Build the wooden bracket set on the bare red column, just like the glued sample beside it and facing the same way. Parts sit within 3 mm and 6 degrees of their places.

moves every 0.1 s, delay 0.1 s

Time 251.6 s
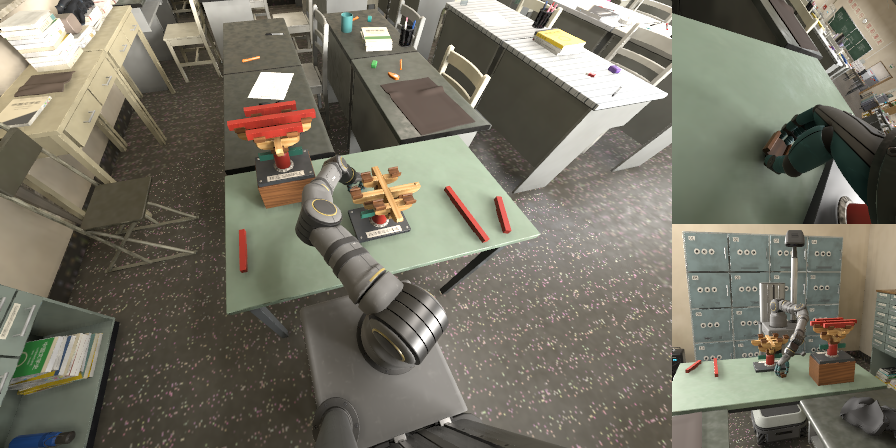C557 R521688413500600500584500554027t515520604i517561605m503560606e491612324 E485557

R502476501
R504470502500501500500
R507466503500503500500e500486500
R509468504500504500500
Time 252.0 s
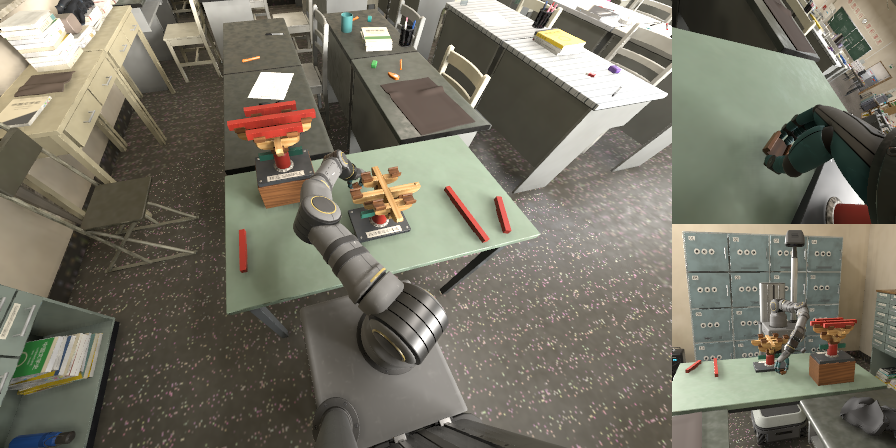C557 R521681414500600500584500554027t515520604i517561605m503560606e491608324 E485557

R508477504
hold
hold
hold
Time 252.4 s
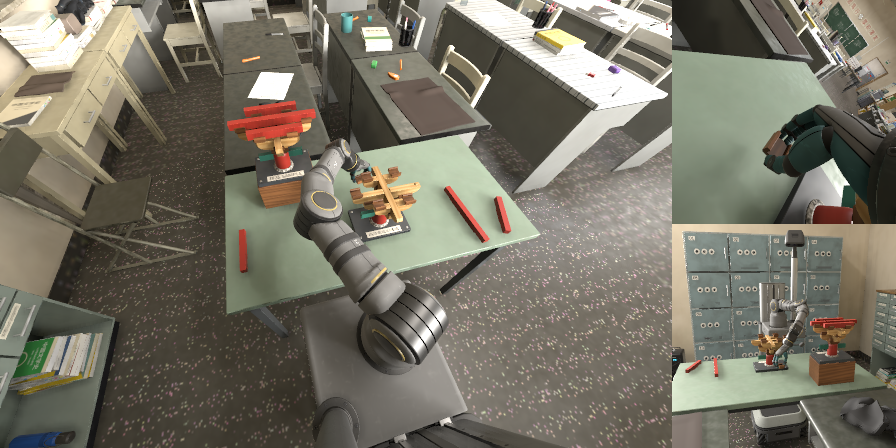C557 R524673415500600500586500551027t515520604i517561605m503560606e492605324 E485557

hold
R507485502500502500500
R516471505500504500500
R527456506500507500500
R534450506500508499500
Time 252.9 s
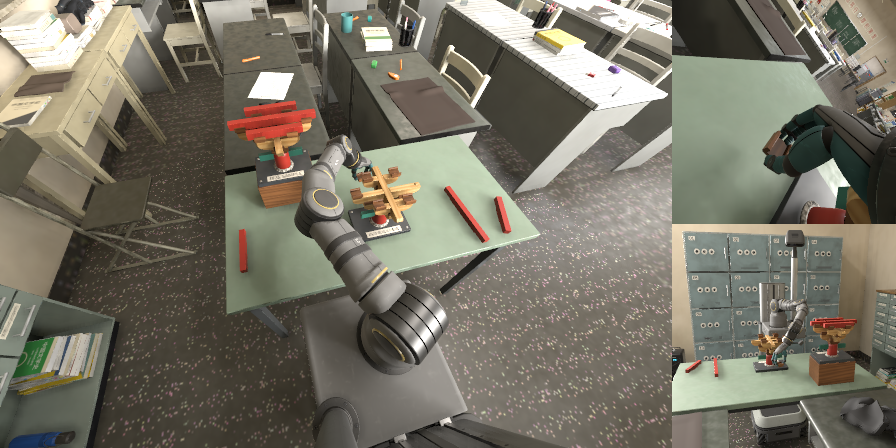C557 R526669416500600500587500549027t515520604i517561605m503560606e493604325 E485557

R541448502501509499500
R545448498501509499500
R547452490501508500500
R549455483500508499500
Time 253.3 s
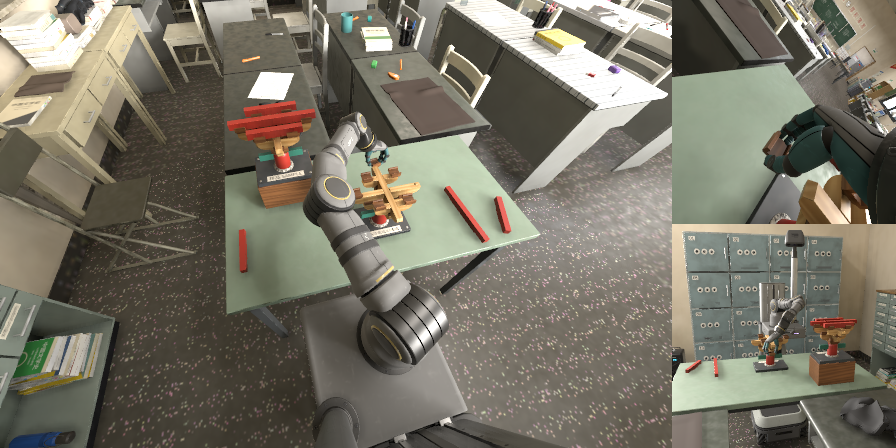C557 R538652417501600501592499540027t515520604i517561605m503560606e498596327 E485557

R549461473500508499500e502476492
R547467464500507499500e497474487
R542475455e490472480
R536483447e487470475
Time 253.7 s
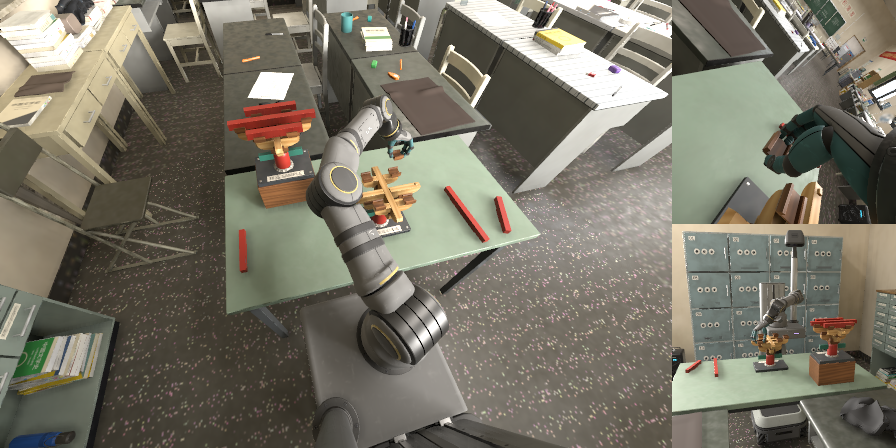C557 R554638409501600501595498532027t515520604i517561605m503560606e500587325 E485557

R527494443
R517504444
R508511457
R503514471
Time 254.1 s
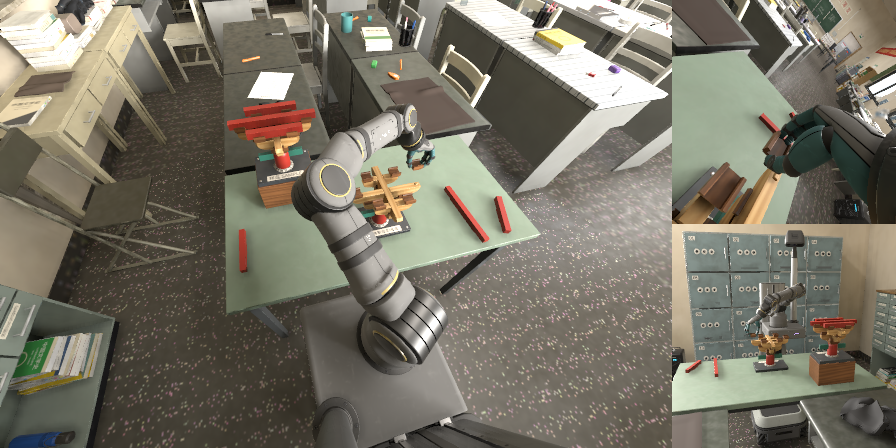C557 R564635391501600502595498530027t515520604i517561605m503560606e495577316 E485557

R500511486
hold
R500502499
hold
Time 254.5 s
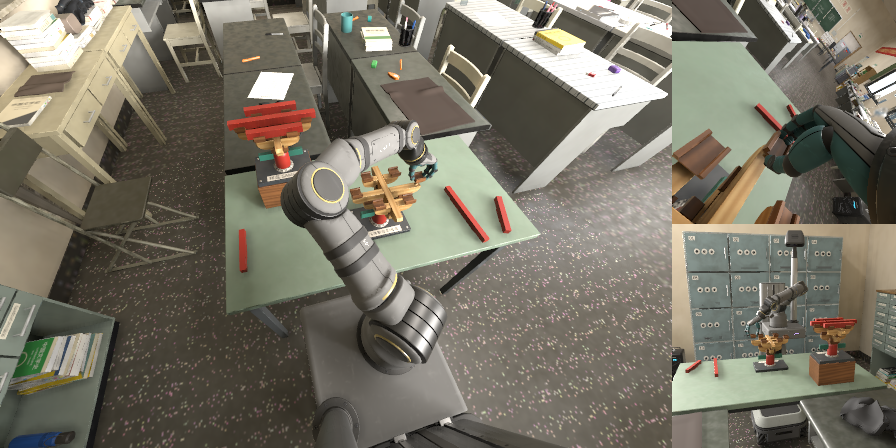C557 R565638383502600501595498530027t515520604i517561605m503560606e492575312 E485557

hold
hold
R500504500
R501507500
R501509500
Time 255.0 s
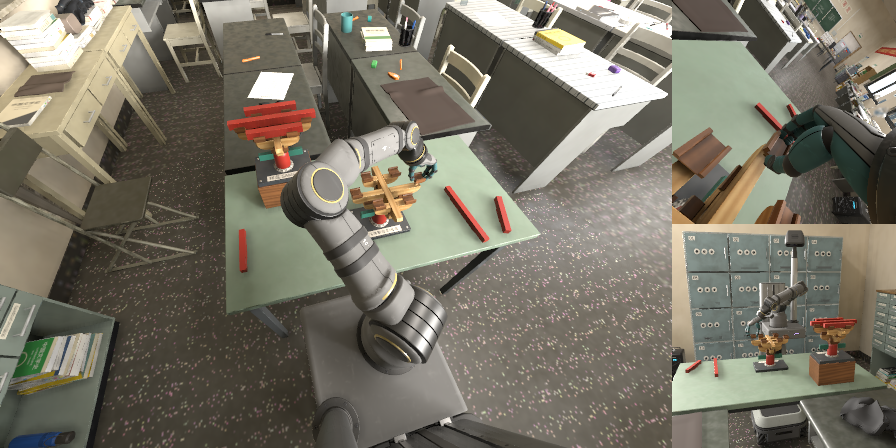C557 R565639383502600501595498530027t515520604i517561605m503560606e492575312 E485557

R501508500
R500507500
R500507500
hold
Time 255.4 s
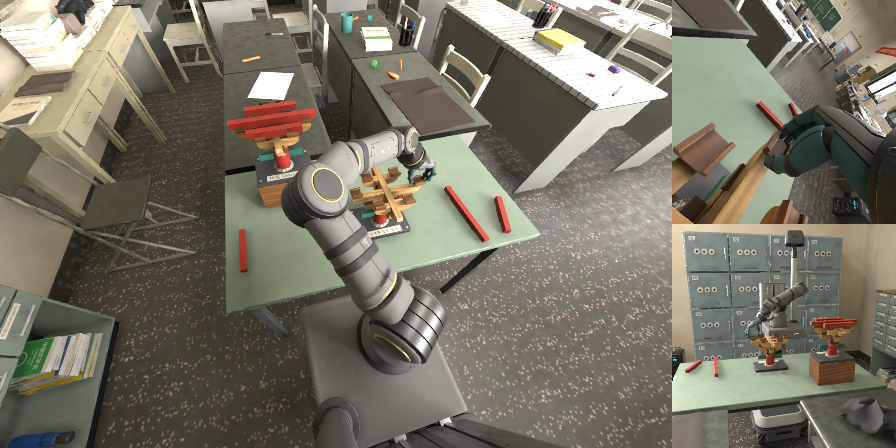C557 R565642383502600501595498530027t515520604i517561605m503560606e492576313 E485557

hold
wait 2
Rt498490500i500511500m500511500
Rt497484499i500517499m500515499
Rt497483499i499518498m500516499
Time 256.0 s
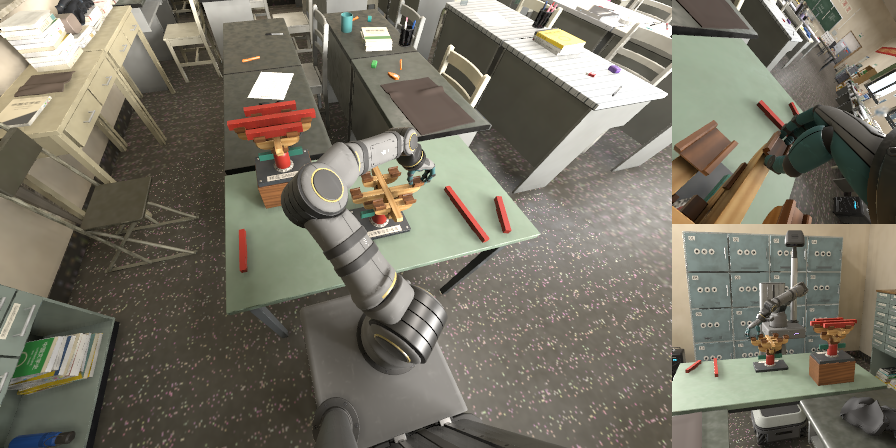C557 R565643383502600501595498530030t514519604i517562605m503561605e492577313 E485557

Rt498492500i500506500m500506500
Rt499501500i500496500m500498500
Rt500505501i501493501m501495500
hold
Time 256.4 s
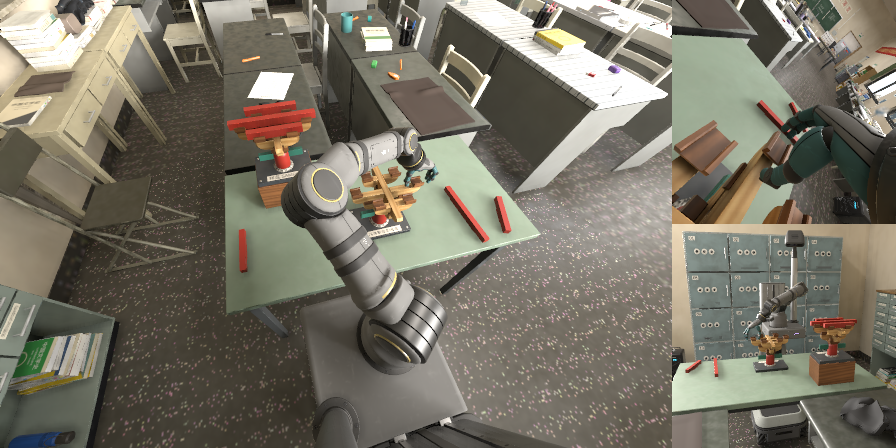C557 R565643383502600501595498530057t511506604i517575605m503574605e492577313 E485557

Ri500497500
hold
Ri500499500
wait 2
R501490500t501501500i500498500
R504481501t501506500i500495500m500498500
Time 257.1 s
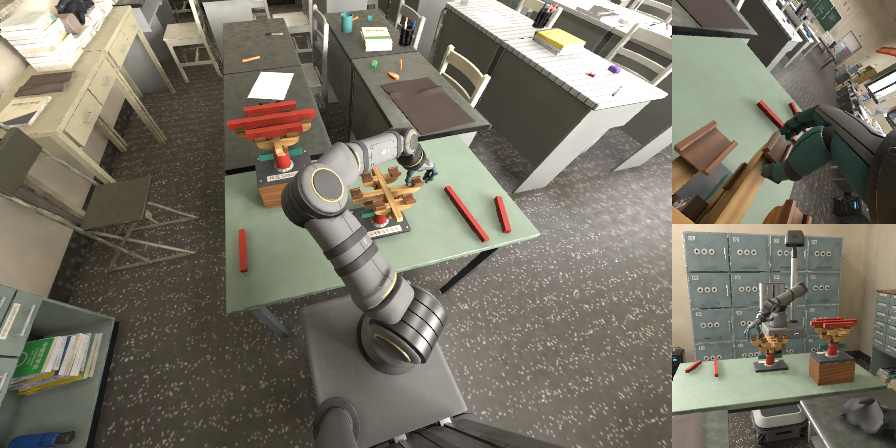C557 R565643383502600501595498530048t512510605i518570605m504570605e492577313 E485557

R517474502t501501500i500499500m500499500
R534475502t501499500m500499500
R551485502503503501500
R562497501507507502500t500498500
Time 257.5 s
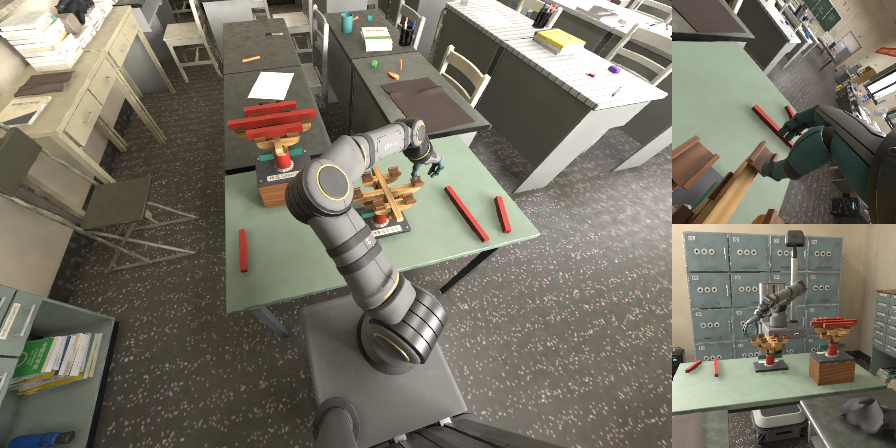C557 R570636384502600501595498530044t513512605i518568605m504569605e496574314 E485557

R567509500511510503500e539500524
R569516499513512503500
R568521499514513503500
R567524498515514503500
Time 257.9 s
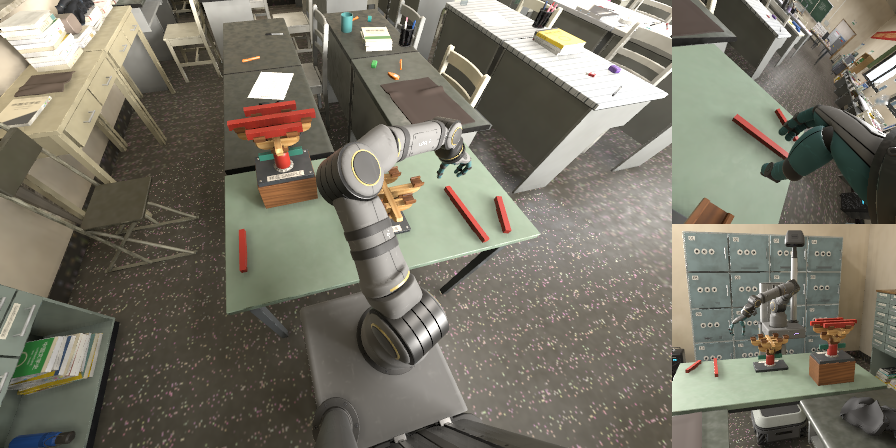C557 R588636384499600509597499523046t513510605i518568605m504569605e508573321 E485557

R566527498516514502500
R564530498516515501500
R563532497516515501500
R562534497516514500500
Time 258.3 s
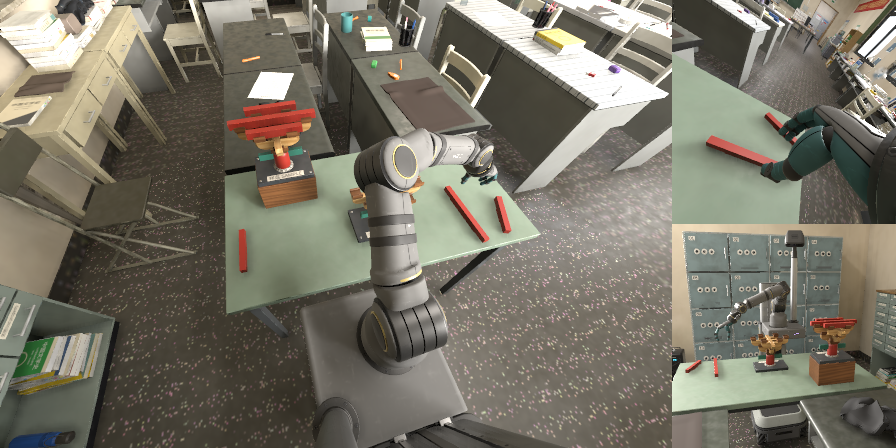C557 R613645384499596528600499505046t513510605i518568605m504569605e524576328 E485557

R562535497515513499500
R561536497513512499500
R559538497509508499500
R558540497
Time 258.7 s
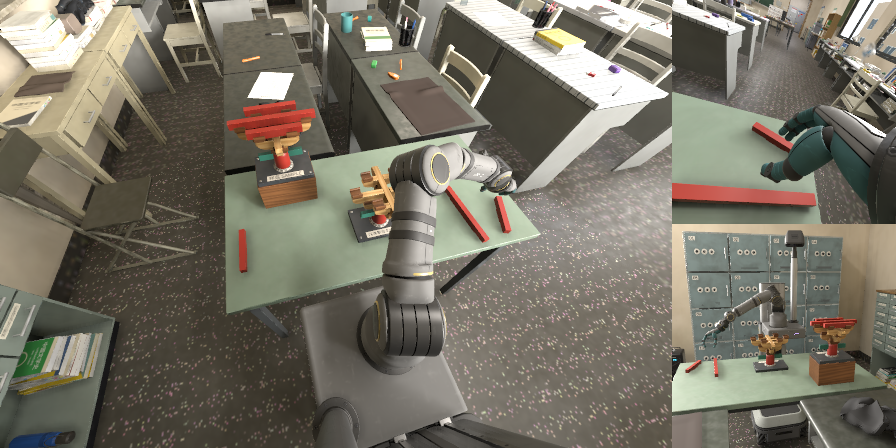C557 R634657384505590543599500489046t513510605i518568605m504569605e541584331 E485557

R554541497
R548541497
R534537498
R521531499
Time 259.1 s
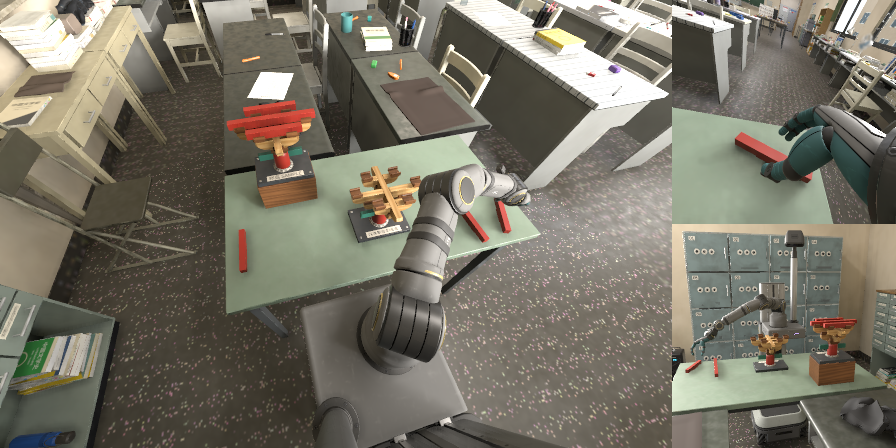C557 R652670383507589546599500485046t513510605i518568605m504569605e559598330 E485557

R510519500
hold
R501503501
hold
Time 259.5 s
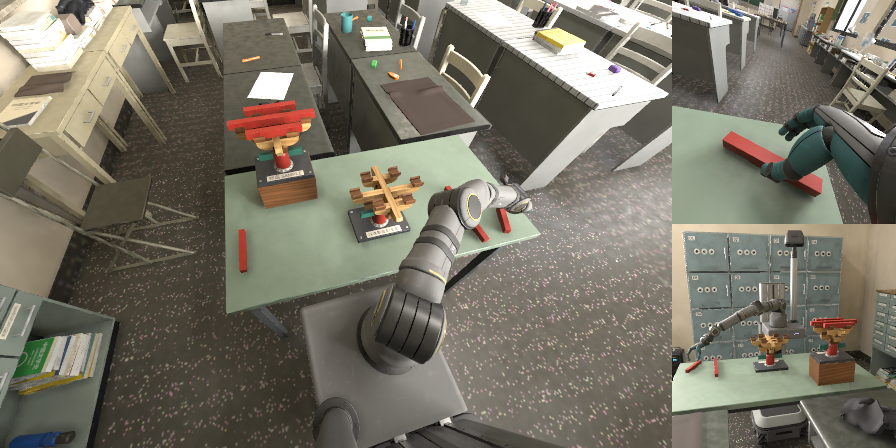C557 R658678382507588546599500485046t513510605i518568605m504569605e565607328 E485557

hold
hold
R499505500t500505500i500495500m500495500
R499512501
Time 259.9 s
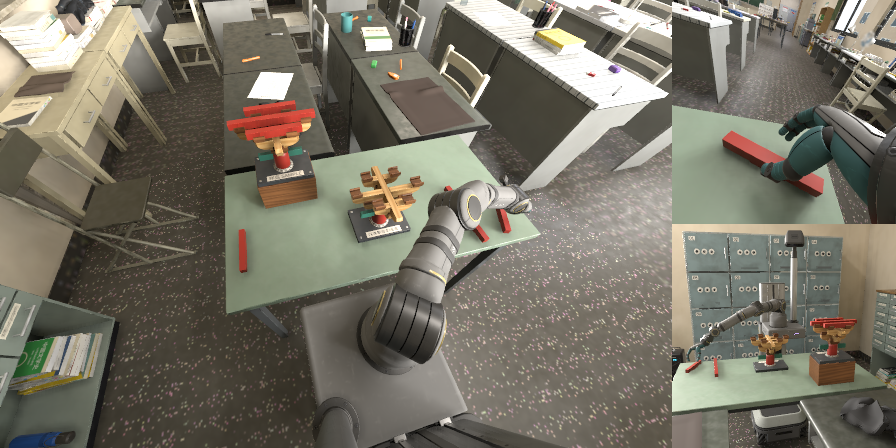C557 R658678382507588546599500485046t513510605i518568605m504569605e565607328 E485557

R499518501m500495500
R500520500t500508499i500495500
R500518500t500501500i500499500
R500515500i500501500
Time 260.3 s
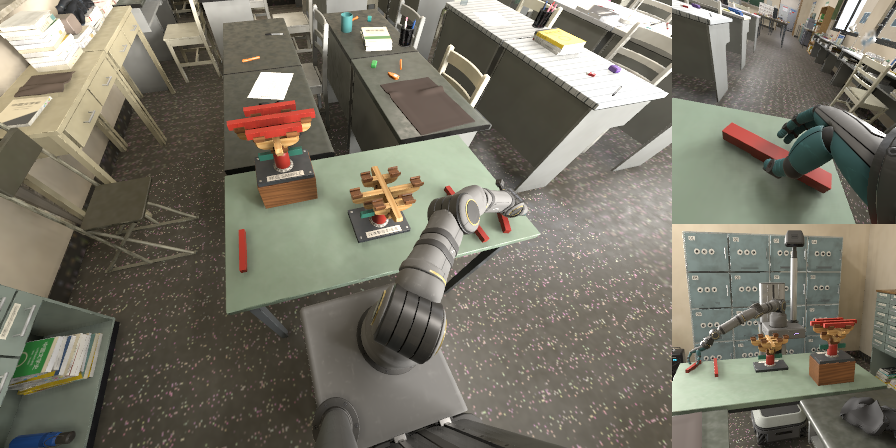C557 R658684382507588546599500485033t513517604i518562605m504564605e566611328 E485557

R499509501
hold
hold
hold
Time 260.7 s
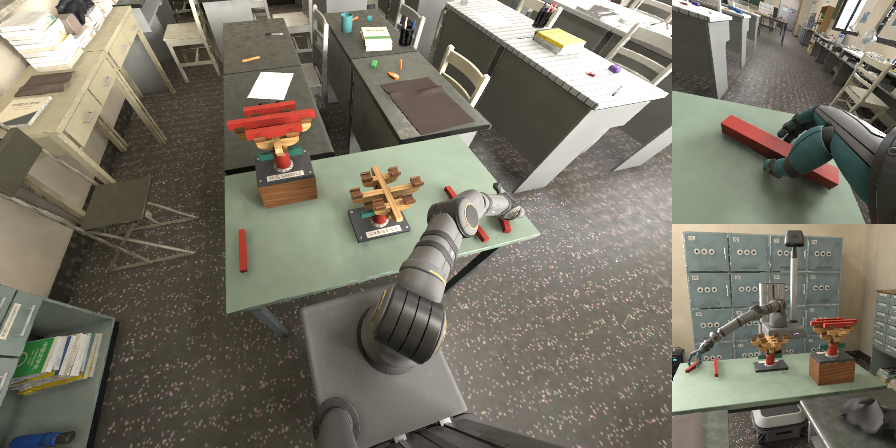C557 R658687383507588546599500485035t513516605i518564605m504563605e566614327 E485557

Rt501506500i500494500m500493500
Rt501511500i500490500m500490500
hold
hold
Ri500498500
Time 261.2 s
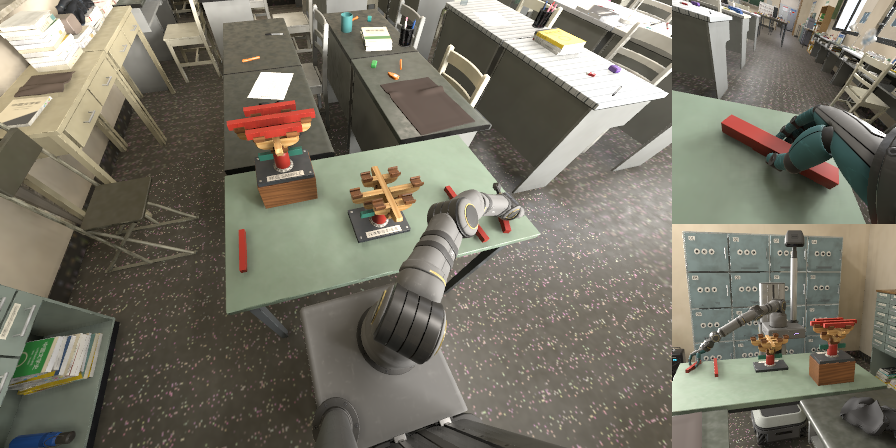C557 R658687383507588546599500485019t514524605i518556605m504555605e566614327 E485557

Rt500504499i500497500m499497500
Rt500506499i500496500m499496500
Rt500507499i500495500m499495500
Rt500509498i500494499m500495499
Rt500510497i500494498m501495498
Rt500511496i500494497m502496497
hold
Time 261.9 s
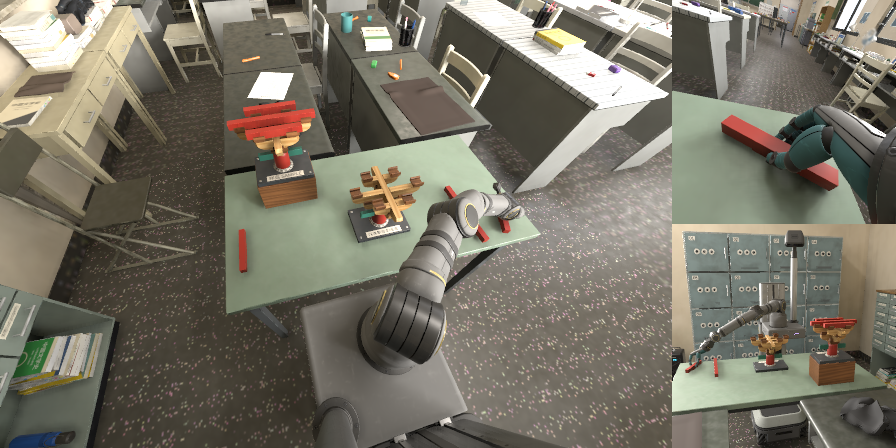C557 R658687383507588546599500485016t514525605i518553606m503553606e566614327 E485557

hold
hold
R500492500
R500484500500499500500
